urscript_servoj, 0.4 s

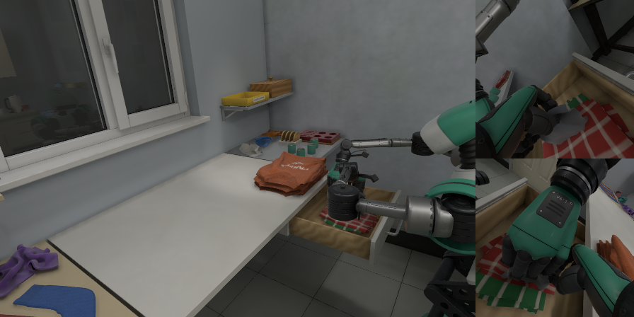R joints 111 36 -92 72 118 -74 -60, 620 -119 763, -4 -11 -99, -5 99 -11, 0, tips 17 43 122, 22 58 126, 4 58 125, -13 53 122, -28 55 109. L joints 109 21 -93 92 97 -44 -20, 541 -124 763, 9 -10 -99, -8 99 -11, 0, tips 17 -45 121, 21 -60 125, 4 -58 125, -13 -54 121, -28 -56 109. Torso joints 86. Base. Camera 2 1063 1442, 71 -62 -35, -68 -73 -9
servoj([1.9424, 0.6288, -1.6065, 1.2606, 2.0647, -1.2919, -1.0467]) # right
rq_move(255) # right
set_thumb([0.017, 0.043, 0.122]) # right
set_index([0.022, 0.058, 0.126]) # right
set_middle([0.004, 0.058, 0.125]) # right
set_ring([-0.013, 0.053, 0.122]) # right
set_little([-0.028, 0.055, 0.109]) # right
servoj([1.9103, 0.3742, -1.6246, 1.6091, 1.6969, -0.7623, -0.3438]) # left
rq_move(255) # left
set_thumb([0.017, -0.045, 0.121]) # left
set_index([0.021, -0.060, 0.125]) # left
set_middle([0.004, -0.058, 0.125]) # left
set_ring([-0.013, -0.054, 0.121]) # left
set_little([-0.028, -0.056, 0.109]) # left
set_torso([0.086])
set_base([0.000, 0.000, 0.0000])

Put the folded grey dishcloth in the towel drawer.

servoj([1.9569, 0.5588, -1.6374, 1.2707, 1.9978, -1.2799, -0.9582]) # right
set_thumb([0.019, 0.066, 0.111]) # right
set_index([0.020, 0.041, 0.119]) # right
set_middle([0.005, 0.051, 0.122]) # right
set_little([-0.028, 0.054, 0.109]) # right
servoj([1.8458, 0.4965, -1.6017, 1.6999, 1.7041, -0.6954, -0.4074]) # left
set_thumb([0.018, -0.065, 0.111]) # left
set_index([0.020, -0.045, 0.119]) # left
set_middle([0.004, -0.051, 0.122]) # left
set_ring([-0.013, -0.055, 0.121]) # left
